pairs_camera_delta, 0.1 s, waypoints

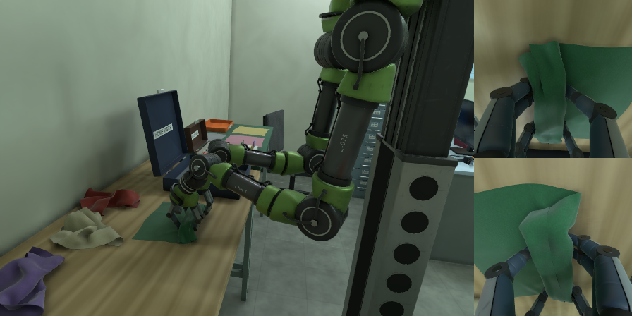R -146 192 1056, -7 98 19, 98 10 -15, 41, tips 0 -32 147, 12 26 147, -12 27 147. L -164 220 953, -3 91 42, -98 -10 15, 25, tips 0 22 145, 12 -18 145, -12 -21 146. Base. Camera 1356, 5 -95 -31

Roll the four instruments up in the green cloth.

R: position x=-1 y=+0 z=+0 rotation rx=-0.2 ry=+0.0 rz=-0.1 grip=-3 thumb thumb_x=+0 thumb_y=+4 thumb_z=-1 index index_x=+0 index_y=+3 index_z=+1 middle middle_x=+0 middle_y=-1 middle_z=+0 | L: position x=-1 y=+0 z=+0 rotation rx=-0.3 ry=+0.1 rz=-0.4 grip=+1 thumb thumb_x=+0 thumb_y=+0 thumb_z=+0 index index_x=+0 index_y=-4 index_z=+2 middle middle_x=+0 middle_y=-1 middle_z=+0 | base forward=+0 left=+0 turn_left=+0.0
